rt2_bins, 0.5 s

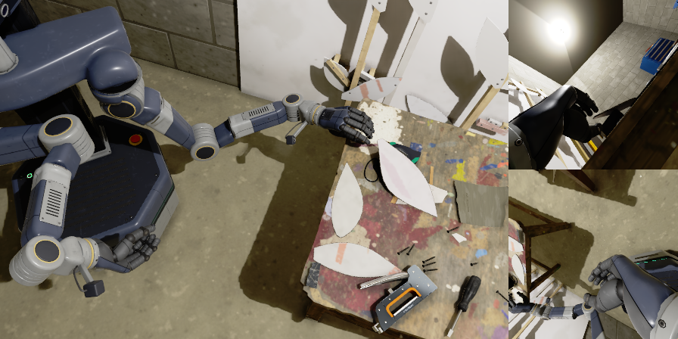R 447 165 125, -39 89 -24, 28 -13 -95, 24, tips 15 27 125, 21 66 125, 4 67 125, -12 67 122, -28 69 109. L 375 777 43, 72 62 -30, -43 7 -90, 22, tips 15 -28 124, 21 -65 125, 4 -66 125, -12 -66 122, -28 -68 109. Camera 820 247 928, -47 21 -86, 41 91 0

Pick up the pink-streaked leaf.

0 143 149 132 162 177 97 191 128 128 128 128 128 128 128 128 128 128 128 128 128 128 128 132 131 127 128 127 129 196 128 128 128 128 128 128 128 128 128 128 128 128 128 128 128
